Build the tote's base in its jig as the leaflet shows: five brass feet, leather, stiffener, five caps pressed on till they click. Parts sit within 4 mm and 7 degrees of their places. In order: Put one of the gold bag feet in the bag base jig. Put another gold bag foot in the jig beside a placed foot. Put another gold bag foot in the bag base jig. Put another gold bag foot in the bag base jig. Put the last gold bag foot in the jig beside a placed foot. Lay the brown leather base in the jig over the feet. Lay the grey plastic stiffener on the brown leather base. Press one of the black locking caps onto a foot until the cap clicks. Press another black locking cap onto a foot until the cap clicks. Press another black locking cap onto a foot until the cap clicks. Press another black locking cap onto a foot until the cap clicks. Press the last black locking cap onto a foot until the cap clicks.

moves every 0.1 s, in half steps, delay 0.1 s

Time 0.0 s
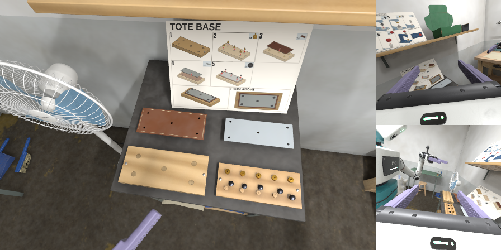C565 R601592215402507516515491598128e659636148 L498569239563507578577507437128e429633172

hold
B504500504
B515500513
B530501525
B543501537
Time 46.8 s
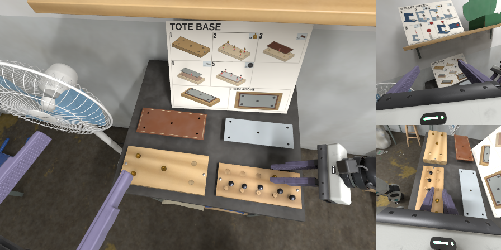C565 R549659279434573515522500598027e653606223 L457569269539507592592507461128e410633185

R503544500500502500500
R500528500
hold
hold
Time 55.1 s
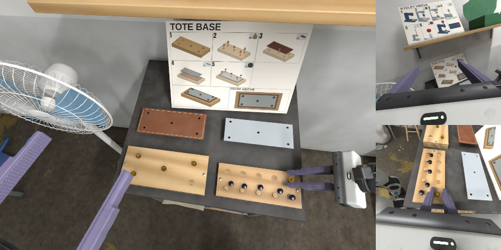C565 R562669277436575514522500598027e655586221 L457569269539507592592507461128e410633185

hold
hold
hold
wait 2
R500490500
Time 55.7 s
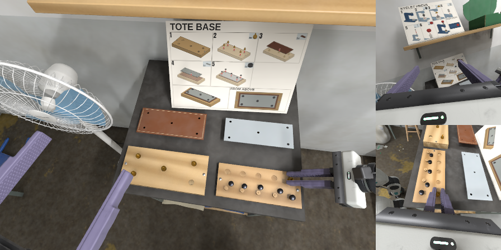C565 R562669277435575514522500598015e655586221 L457569269539507592592507461128e410633185

R500476500
R490456499
R474442498500498500500
R455448499500496500500
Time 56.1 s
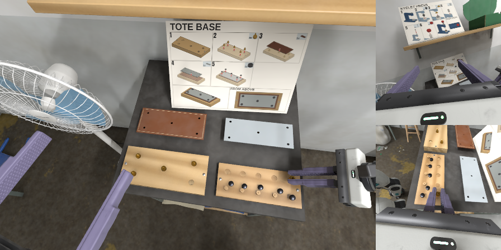C565 R560662277436575514522500598015e654582220 L457569269539507592592507461128e410633185

R439462498499496501500
R431474501e481670523
R422482504501498501500
R408488501
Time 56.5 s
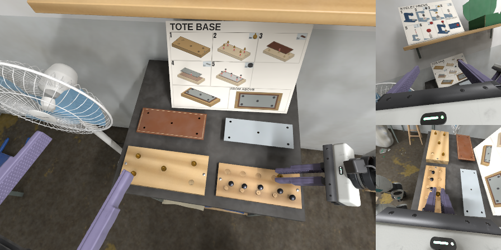C565 R547654277435575512519501598015e653604223 L457569269539507592592507461128e410633185

R400496499500496500500
R395498498500496500500
R395498498500496500500
R395498498
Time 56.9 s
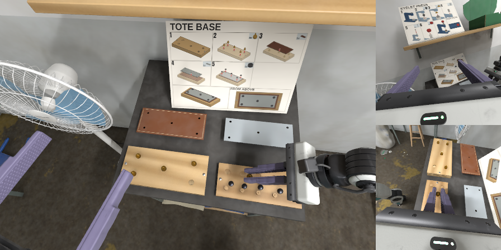C565 R525653277435575510516501599015e635626238 L457569269539507592592507461128e410633185

R395502498501496501500
R395504498501496501500
R397506499500496500500
R402508499
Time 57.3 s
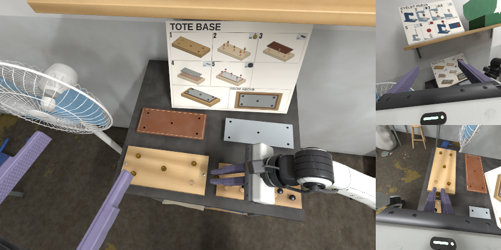C565 R505653276435575509514500599015e613634250 L457569269539507592592507461128e410633185

R421512497501498501500
R445518497500496503500
R472530501
R489538500
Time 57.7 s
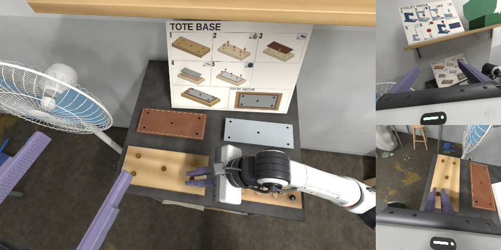C565 R487656276435575507511500599015e597637254 L457569269539507592592507461128e410633185

R499534499
R501524499
hold
R501504501
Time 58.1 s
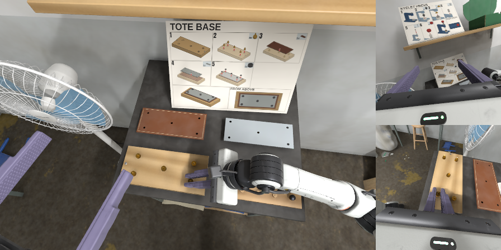C565 R485663275434575507511501599015e597640252 L457569269539507592592507461128e410633185

hold
hold
hold
R500504500
R500510500
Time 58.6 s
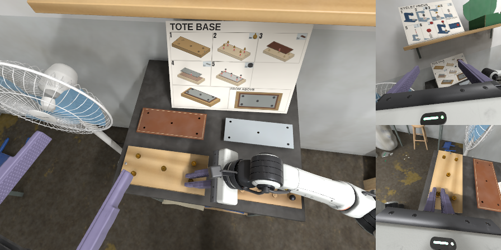C565 R486663276434575507511501599015e598640252 L457569269539507592592507461128e410633185

R500514500
R499512501500500500512
R499508501
R500502500
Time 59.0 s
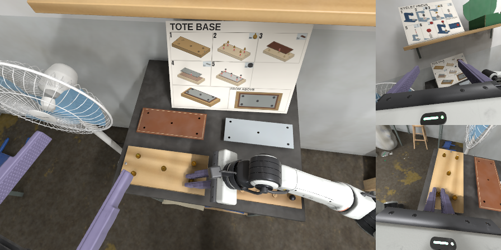C565 R486666276434575507511501599015e598640251 L457569269539507592592507461128e410633185

hold
hold
hold
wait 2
R500490500
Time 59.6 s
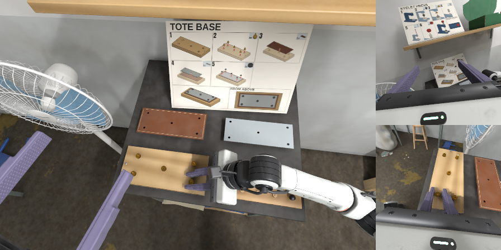C565 R486666276434575507511501599027e598641251 L457569269539507592592507461128e410633185

R499476501500500500540
R496460510501500501540
R494450521501500501540
R484456546500502503540
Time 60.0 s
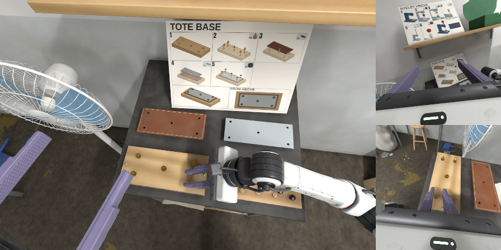C565 R485661277434575507511500599027e597639253 L457569269539507592592507461128e410633185

R477470569500502506540
R473484584502502507540
R472492591502502507540
R470496596502502507540
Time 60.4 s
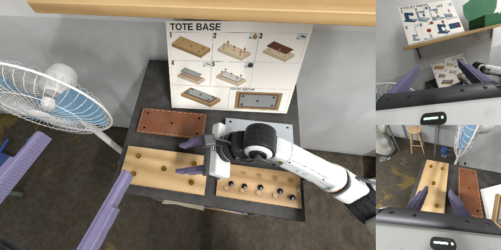C565 R480654293431572508512500599079e591634257 L457569269539507592592507461128e410633185

R470498596503504506525e448482514
R469504594503504506500
R470510593502504507500
R473522587503504506500
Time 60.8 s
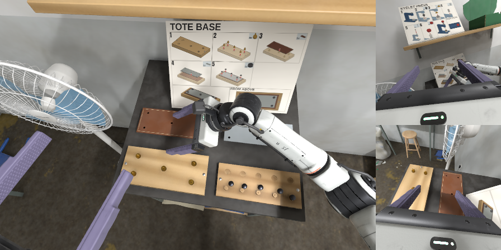C565 R474654311428569509513501599114e579629261 L457569269539507592592507461128e410633185

R477532574503504506500
R485532549
R494526527503502503500
R498514511
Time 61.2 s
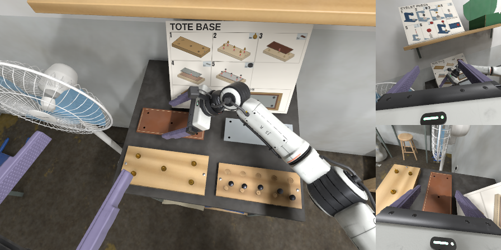C565 R469660327426566510514501599114e567623262 L457569269539507592592507461128e410633185

hold
R500502500
hold
hold
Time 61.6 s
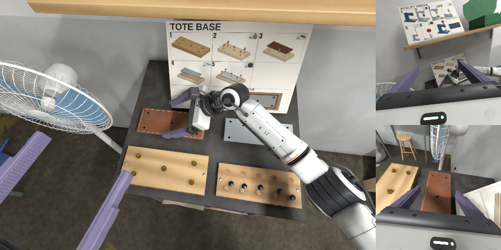C565 R468661327425566511515500599114e566623262 L457569269539507592592507461128e410633185

hold
R500512500
R500524500
R500530500
R500526500
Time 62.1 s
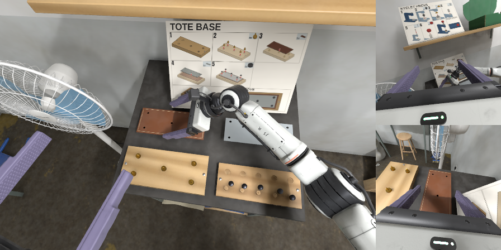C565 R469663328426566512515500599114e566624261 L457569269539507592592507461128e410633185

R500516500
hold
hold
R501500501500502500460
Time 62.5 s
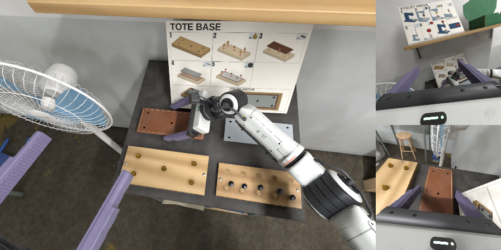C565 R469668327425566511515500599114e565625261 L457569269539507592592507461128e410633185

R501500501500502500460
R500500500500500500460
R500500500500500500460
R500500500500500500490
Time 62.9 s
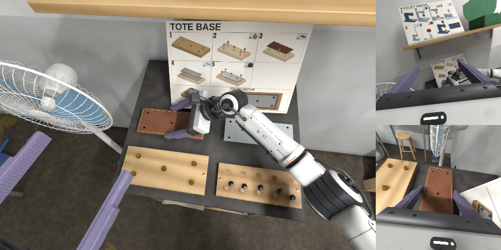C565 R469668328425566512516500599100e566625261 L457569269539507592592507461128e410633185

R500500500500500500490
R500500500500500500490
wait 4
R500490500
R500476497
R498456490
R496444477
R494450456
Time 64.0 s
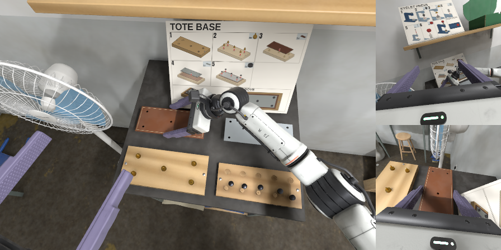C565 R469663327426566512516500599100e567625261 L457569269539507592592507461128e410633185

R492464432e532526492
R489482415
R487494408
R487502406
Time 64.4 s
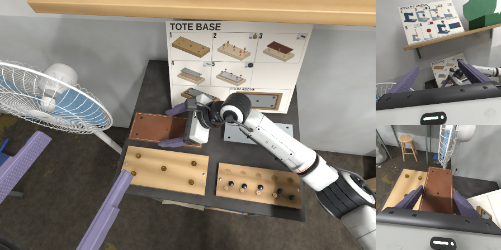C565 R467654313426566513516499599100e575629260 L457569269539507592592507461128e410633185

R487506408
R489520415
R492532429
R494530453
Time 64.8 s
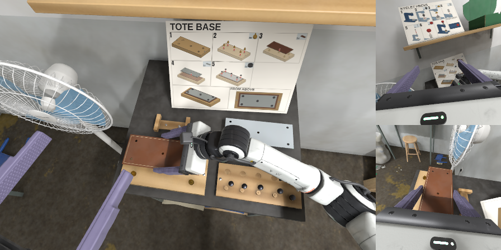C565 R465656293426566513516499599100e580636256 L457569269539507592592507461128e410633185

R496522475
R497514489
hold
hold
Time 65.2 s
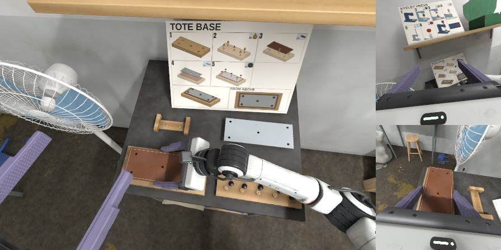C565 R464662287425566512516500599100e581640253 L457569269539507592592507461128e410633185

hold
hold
R500504500
R500508500
R501512501
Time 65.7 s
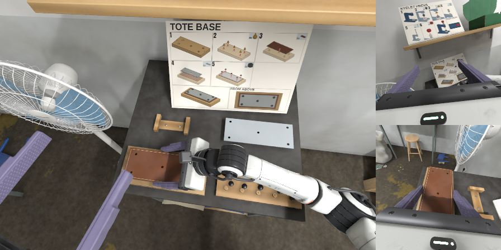C565 R464662287425566512516500599100e581640253 L457569269539507592592507461128e410633185

R501514501
R500512500
R500510500
hold
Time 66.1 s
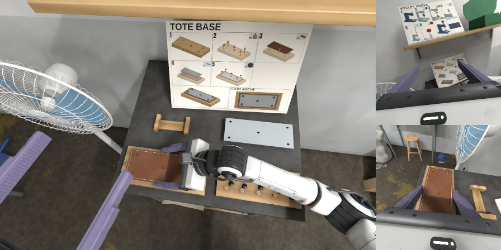C565 R464665287425566512516500599100e581641253 L457569269539507592592507461128e410633185

R500502500
hold
hold
R500500500500500500512
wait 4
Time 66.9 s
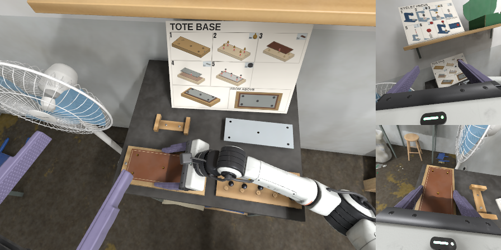C565 R464666287426566512516500599100e581641252 L457569269539507592592507461128e410633185

hold
hold
hold
R500490500
R503476500500500500488
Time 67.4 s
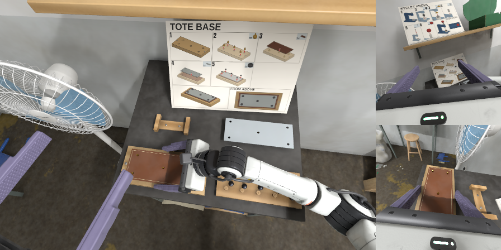C565 R464665287426566512516500599112e581641252 L457569269539507592592507461128e410633185

R510458504
R521448506
R543454516e526486511
R566468523500500497500e544490506
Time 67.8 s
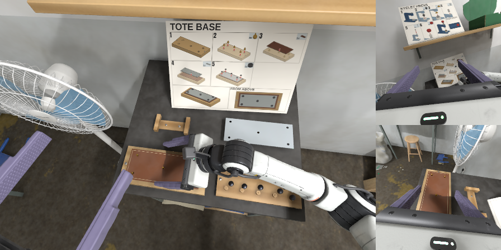C565 R467656288425566512516500599102e583638255 L457569269539507592592507461128e410633185

R582482530
R587490533
R587494533
R589496531
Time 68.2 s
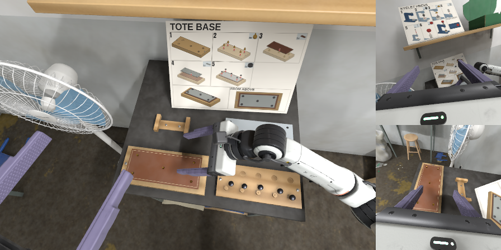C565 R485652295426566512516499599100e595636255 L457569269539507592592507461128e410633185

R590498533499498499500
R590500533
R589500534
R589502534
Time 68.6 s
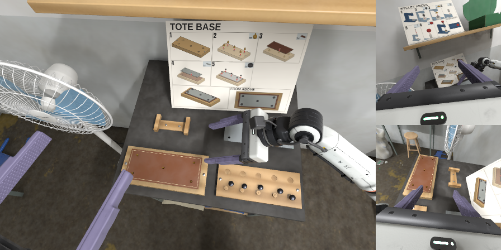C565 R502652301426567512515500599100e609633252 L457569269539507592592507461128e410633185

R590504533
R590506533
R589508534
R587514533500500497500e529492484
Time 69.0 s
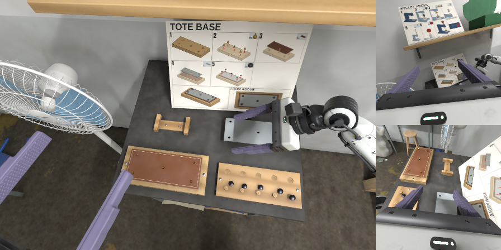C565 R522652308426567511515500599100e621630248 L457569269539507592592507461128e410633185

R580528529
R567538525
R546536518
R524526509
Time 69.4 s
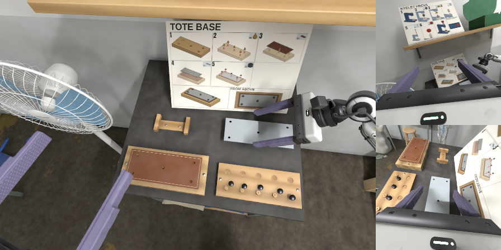C565 R541659316427567511515500599100e627629244 L457569269539507592592507461128e410633185

R509514503
hold
hold
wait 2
R499512499
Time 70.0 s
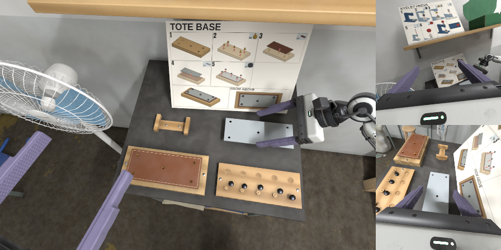C565 R543661316427567511515500599100e627630244 L457569269539507592592507461128e410633185

R499524499
R500528500
R500526500
R499516499
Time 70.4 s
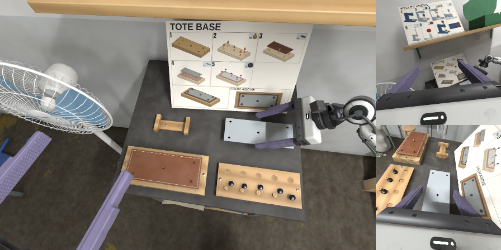C565 R543665316427567511515500599100e627631243 L457569269539507592592507461128e410633185

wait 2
R500500500500500500460
R500500500500500500460
R500500500500500500460
hold
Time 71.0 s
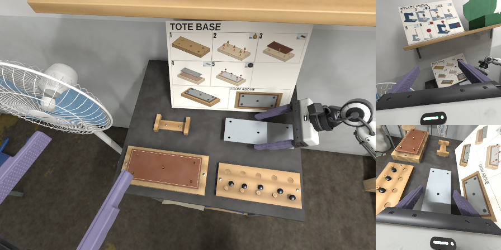C565 R543667316427567511515500599100e627632242 L457569269539507592592507461128e410633185

hold
R501500501500500500490
R501500501500500500490
R500500500500500500490
hold
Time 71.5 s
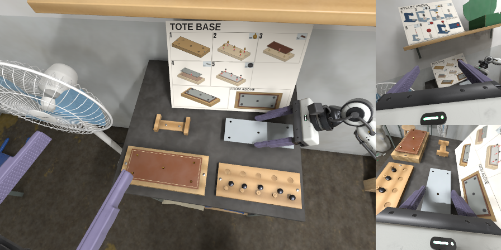C565 R543667316427567511515500599086e627632243 L457569269539507592592507461128e410633185

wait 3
R500490500
R497476500
R491456497
R478444491
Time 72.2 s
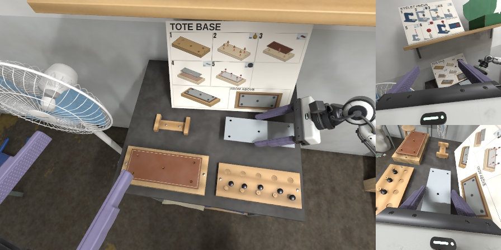C565 R543665316427567511515500599086e627631243 L457569269539507592592507461128e410633185

R454446484
R434458477
R418474470
R413488467
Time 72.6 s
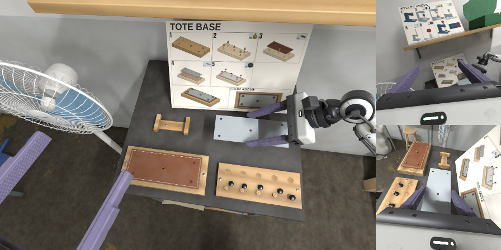C565 R531653312427568511515500599086e625629246 L457569269539507592592507461128e410633185

R410494467
R410494467
R410496467
R410498467e443518517
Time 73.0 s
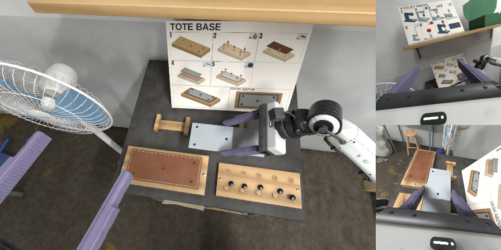C565 R511652304427568511515500599086e616631251 L457569269539507592592507461128e410633185

R410500467
R410500467
R413500467
R413504467
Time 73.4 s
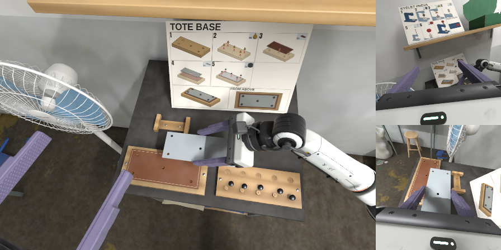C565 R491652297427568511515500599086e603634254 L457569269539507592592507461128e410633185

R410506467
R411512469
R420524471
R434536474
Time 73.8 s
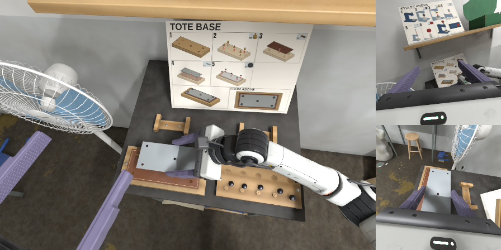C565 R472654290427568511515500599086e588636257 L457569269539507592592507461128e410633185

R457534482
R477524489
R491512497
hold
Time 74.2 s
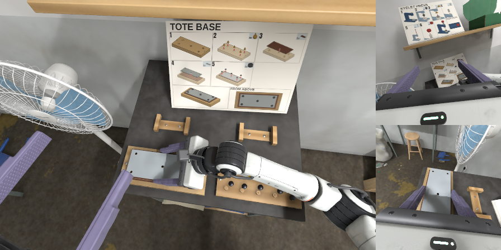C565 R463661286427568511515500599086e580638255 L457569269539507592592507461128e410633185

hold
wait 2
R500506500
R501512501
R503516500
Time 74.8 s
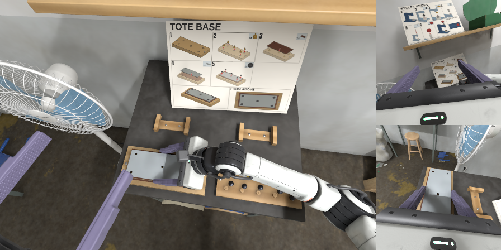C565 R463662287427567511515500599086e580638255 L457569269539507592592507461128e410633185

R501514499
hold
hold
R500500500
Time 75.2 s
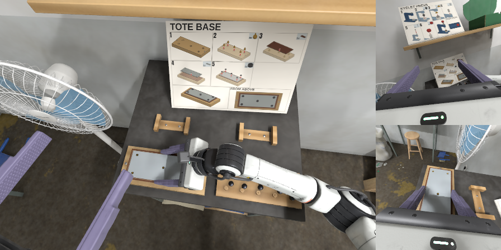C565 R464664287427567511515500599086e580639254 L457569269539507592592507461128e410633185

hold
hold
R500500500500500500513
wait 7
R500490500
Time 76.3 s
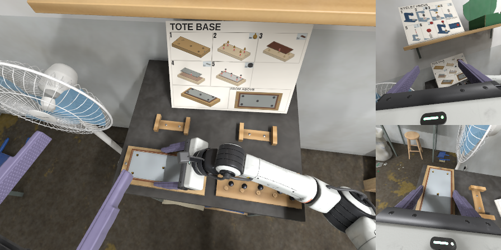C565 R464664287427567511515500599099e580639254 L457569269539507592592507461128e410633185

R503478500500500500460
R510464498500500500460
R525458494500498500460
R552464489e541498500
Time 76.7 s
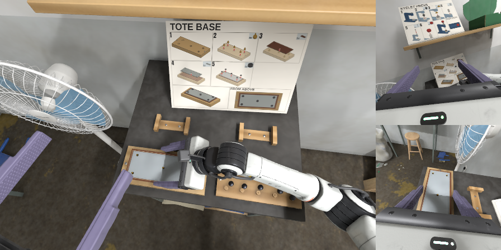C565 R465660286427568511515500599099e581638255 L457569269539507592592507461128e410633185

R576478484500496500500
R593490477499494499460
R601496474499494499468
R604500474
